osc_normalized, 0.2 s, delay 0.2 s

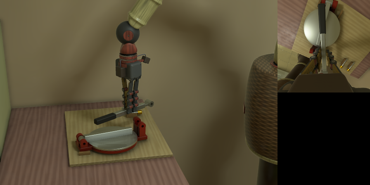R 626 156 132, -1 -1 -100, 79 -61 0, 17. Camera 308 1539 734, 19 -91 -36, -98 -20 0

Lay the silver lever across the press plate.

[0.053, 0.090, 0.000, 0.005, -0.007, -0.135, 1.00]
